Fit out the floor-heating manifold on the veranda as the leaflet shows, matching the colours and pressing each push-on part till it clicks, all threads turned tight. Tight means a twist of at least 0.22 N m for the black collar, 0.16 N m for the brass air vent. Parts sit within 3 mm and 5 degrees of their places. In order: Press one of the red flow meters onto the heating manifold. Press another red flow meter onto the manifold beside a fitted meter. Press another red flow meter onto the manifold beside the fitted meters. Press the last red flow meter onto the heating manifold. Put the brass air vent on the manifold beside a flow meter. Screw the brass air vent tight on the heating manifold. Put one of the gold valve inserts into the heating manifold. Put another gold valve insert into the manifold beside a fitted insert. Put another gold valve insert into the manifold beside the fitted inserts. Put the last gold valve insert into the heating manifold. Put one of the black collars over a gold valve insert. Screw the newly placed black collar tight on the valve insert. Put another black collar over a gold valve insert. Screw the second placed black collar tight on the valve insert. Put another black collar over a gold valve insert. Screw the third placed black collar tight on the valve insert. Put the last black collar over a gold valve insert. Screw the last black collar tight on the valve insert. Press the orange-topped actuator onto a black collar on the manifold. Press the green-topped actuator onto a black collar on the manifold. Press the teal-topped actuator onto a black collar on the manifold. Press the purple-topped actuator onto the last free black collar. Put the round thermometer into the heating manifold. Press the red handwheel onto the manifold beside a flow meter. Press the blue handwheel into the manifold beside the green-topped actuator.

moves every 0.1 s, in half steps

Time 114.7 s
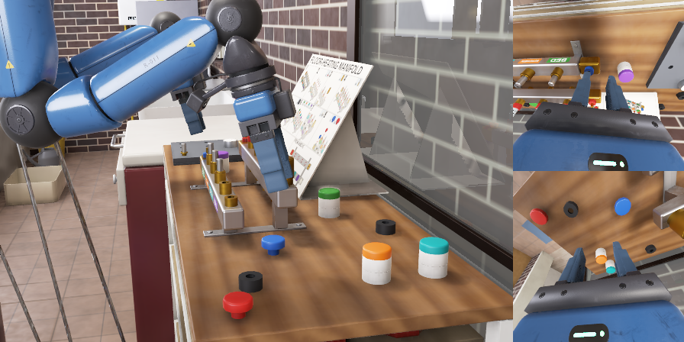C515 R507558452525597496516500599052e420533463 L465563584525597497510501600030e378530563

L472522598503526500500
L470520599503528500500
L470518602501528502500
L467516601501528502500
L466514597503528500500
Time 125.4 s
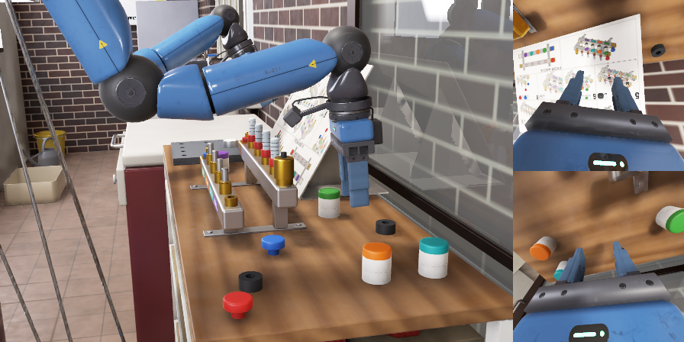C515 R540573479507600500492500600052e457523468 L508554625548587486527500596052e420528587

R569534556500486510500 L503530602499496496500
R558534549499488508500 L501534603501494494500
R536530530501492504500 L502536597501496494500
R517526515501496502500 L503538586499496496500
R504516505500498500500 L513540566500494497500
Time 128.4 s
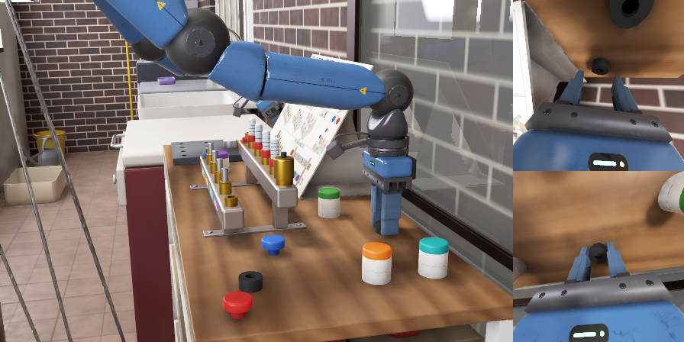C515 R553590491500600500482500598033e478509475 L524582661557582490517500599052e437512611

R497480502
R488458507502498499500
R468444515500494497500
R448436520501490494500
R434432526501486494500
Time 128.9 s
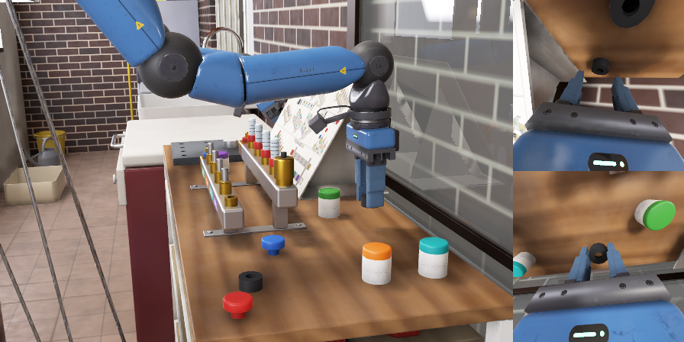C515 R545577494503600501477500597033e467517475 L524582661557582490517500599052e437512611

R429432530501486494500
R430432534502486493500
R430434534504486492500
R431434536505486491500
R431434538506486488500
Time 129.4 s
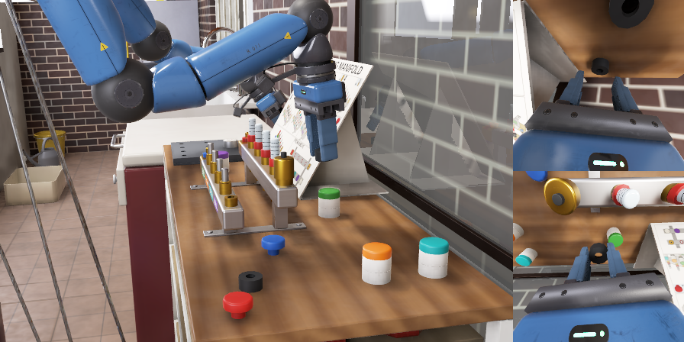C515 R526558503512599505464500593033e450526474 L524582661557582490517500599052e437512611

R429436540506486488500
R428442541506486488500
R428456538506486488500
R429472532505486491500
R430494527502486496500
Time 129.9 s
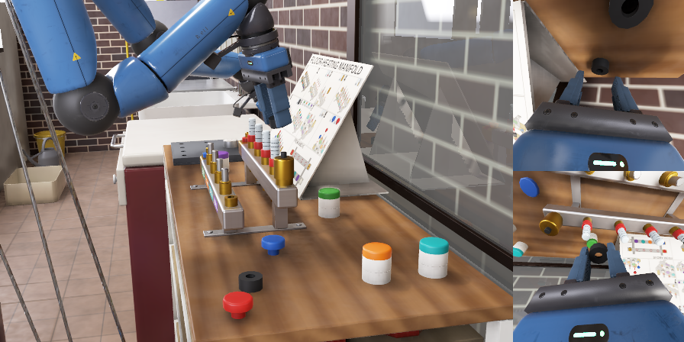C515 R507547513522597512453500588033e435530473 L524582661557582490517500599052e437512611

R427512524500484500500
R420532521498482507500
R415546521494482512500
R419546520491482515500
R431540516489482516500
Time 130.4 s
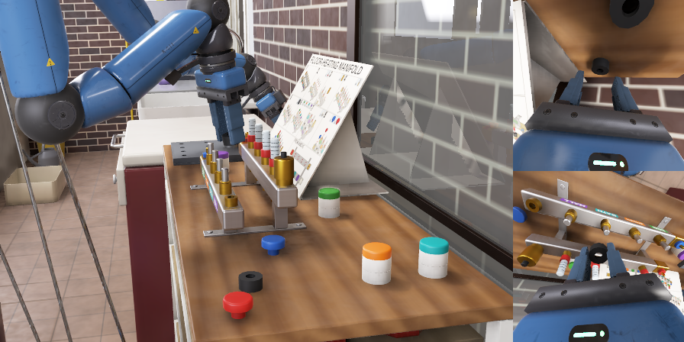C515 R485556519512599509439500579033e423532468 L524581661557582490517500599052e437512611

R455534510491488512500
R478526504495494506500
R491516502498498504500
R498508501
hold
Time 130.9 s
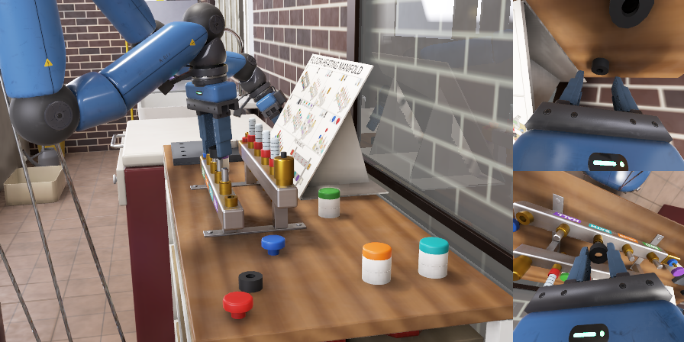C515 R481562520506600506435500576033e421533467 L524582661557582490517500599052e437512611

hold
hold
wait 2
R502502499497500502500
R503504500495500504500
R501508502496500505500
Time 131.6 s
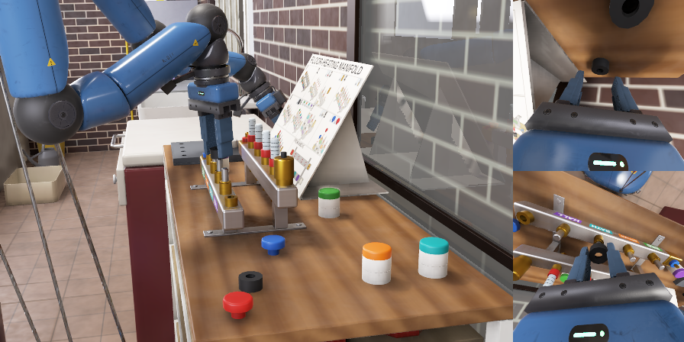C515 R481562520505600504435500576033e423532468 L524581661557582490517500599052e437512611

R500514500496500505500
R500520500495500506500
R500524500495500506500
R499524498
R499524498498500501500
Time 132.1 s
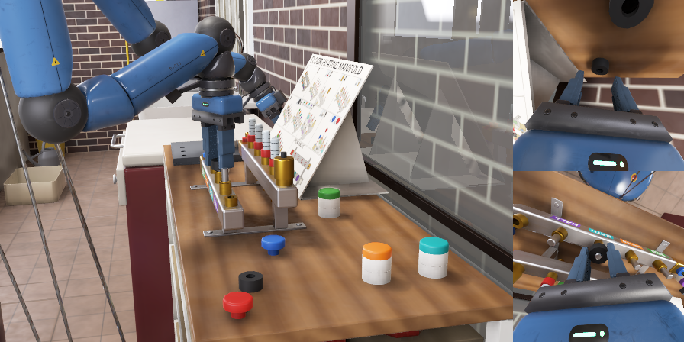C515 R481569520500600500435500576033e424532469 L524582661557582490517500599052e437512611

R500520500
R500512500
R500506500
R500502500
hold
hold
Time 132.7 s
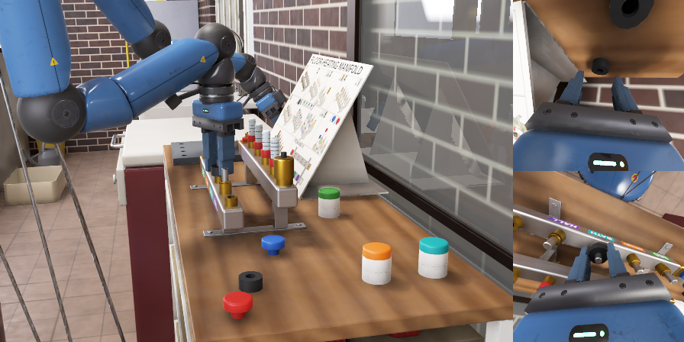C515 R481571520500600500435500576033e424532469 L524581661557582490517500599052e437512611

R500502500500546500500
R500502500500592500500
R500502500500608500500
R500502500500608500500
R502502499500610500500
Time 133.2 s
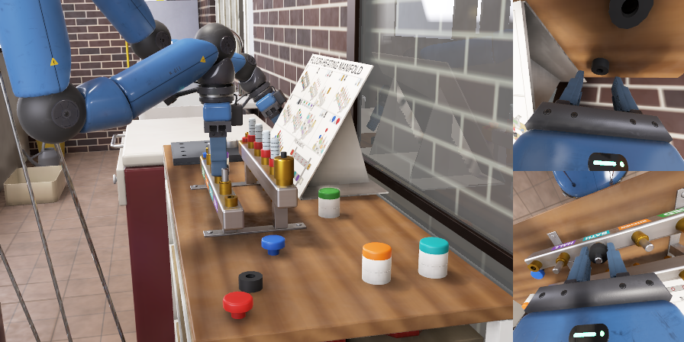C515 R481571521500600500503500600033e424532469 L524581661557582490517500599052e437512611

R500502497500610500500
R500502497499610498500
R500502497500610500500
R500502497500610500500
R499502496500610500500
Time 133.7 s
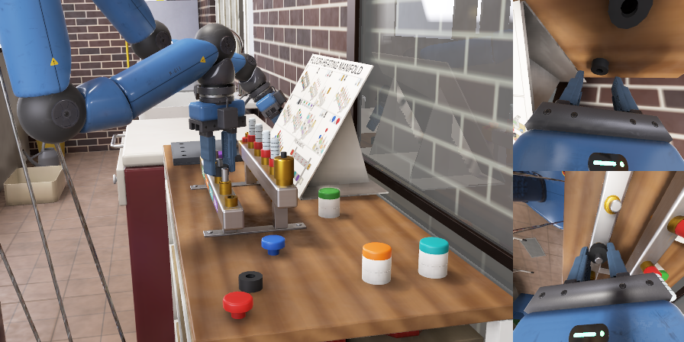C515 R481571521500600500587500549033e424532469 L524582661557582490517500599052e437512611

R499502496500610500500
R499502496500610500500
R499502496498610501500
R496502495498604501512
R496502495500568500500
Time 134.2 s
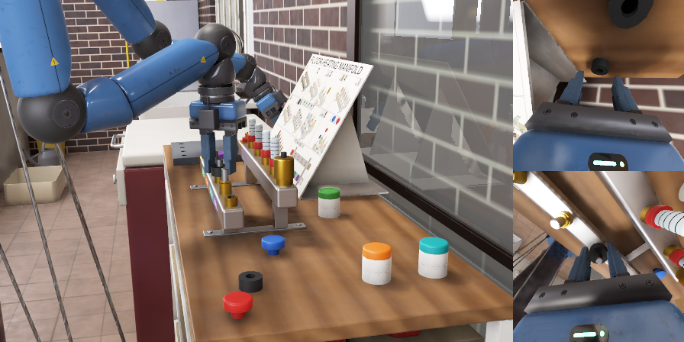C515 R481571521500600501588500452033e423532469 L524582661557582490517500599052e437512611

R496502495498520501500
R496502495498462501500
R496502495498414501500
R499498498500394500500
R500498500500390500500
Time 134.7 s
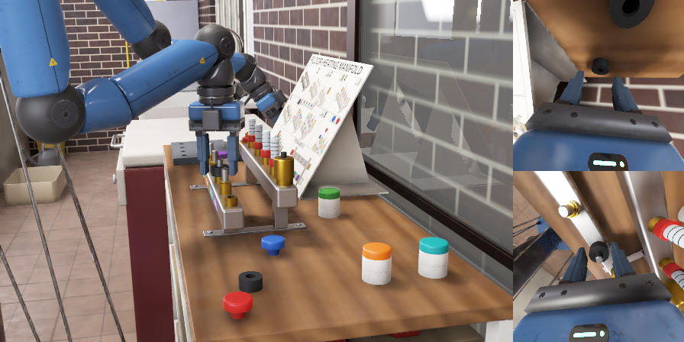C515 R481571520500600500598500482045e423532468 L524581661557582490517500599052e437512611

R501500502500390500500
R501500502500390500500
R500498500500390500500
R499498498500390500500
R499500498500390500500
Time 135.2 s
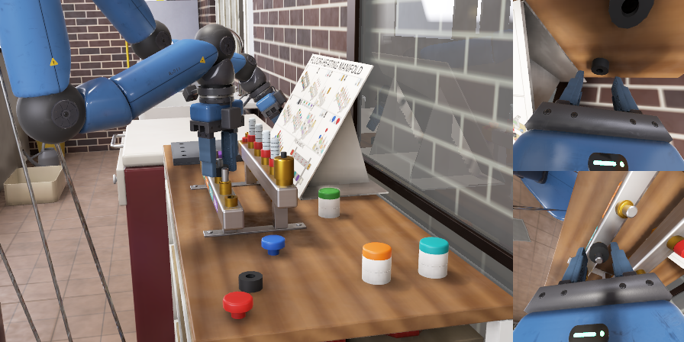C515 R481571520500600500557500582045e423532468 L524582661557582490517500599052e437512611

R500500500500390500500
R500498500500390500500
R500498500500390500500
R500500500500390500500
R500500500500390500500
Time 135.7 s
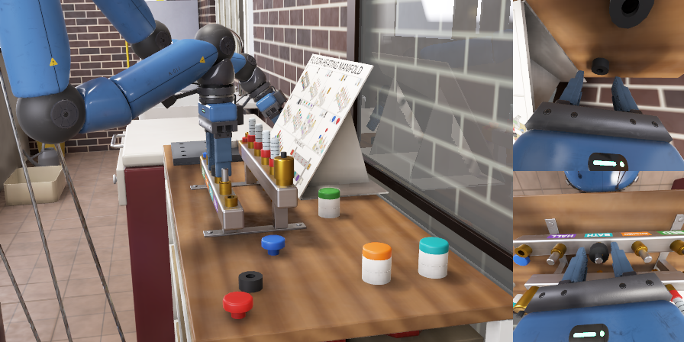C515 R481571520500600500457500591045e423532468 L524582661557582490517500599052e437512611

R500500500500390500500
R499498498500390500500
R499498498500390500500
R500500500499390498500
R500500500499390498500
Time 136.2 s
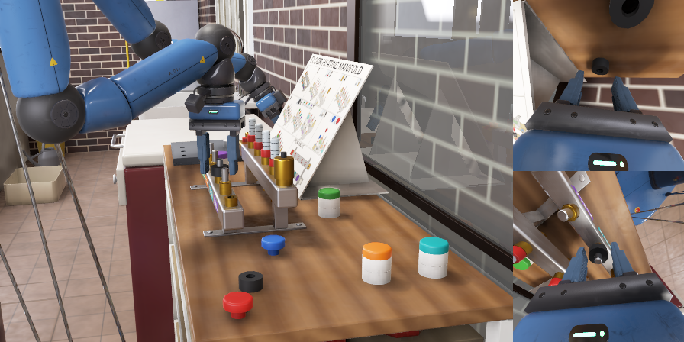C515 R481571520500600500400500509045e423532468 L524582661557582490517500599052e437512611

R498500501500390500500
R500500500500390500500
R500498500500390500500
R500498500500390500500
R500500500500390500500
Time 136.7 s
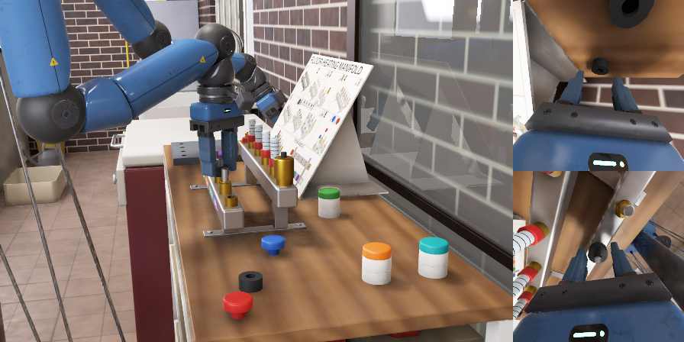C515 R481571520500600500442500418045e423532469 L524582661557582490517500599052e437512611

R500500500500390500500
R500498500500390500500
R500498500500390500500
R500500500500396500460
R499500498500434500460
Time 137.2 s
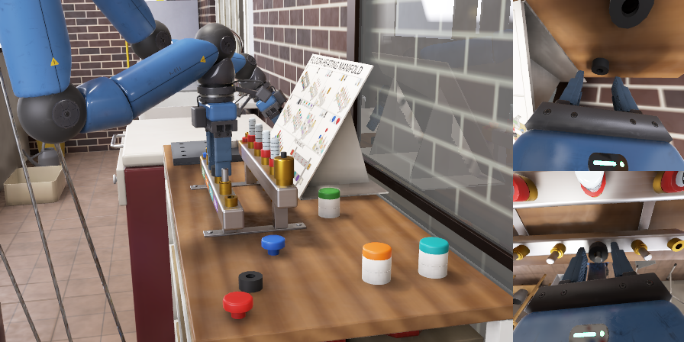C515 R481571520500600500540500408045e424532469 L524582661557582490517500599052e437512611

R499500498500476500460
hold
hold
hold
hold
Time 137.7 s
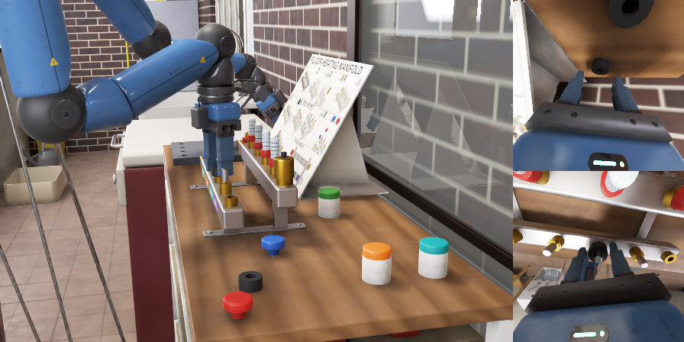C515 R481571520500600500550500413034e423532469 L524582661557582490517500599052e437512611

R500500500500500500467
hold
hold
R500500500500546500500
R500500500500592500500
R500500500500608500500
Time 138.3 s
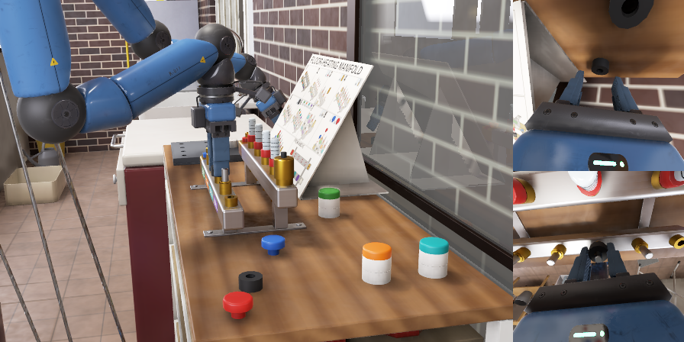C515 R481571520500600500518500402033e423532469 L524582661557582490517500599052e437512611

R502500499500610500500
R500500497500610500500
R500500497499610498500
R500500497500610500500
R500500497500606500500
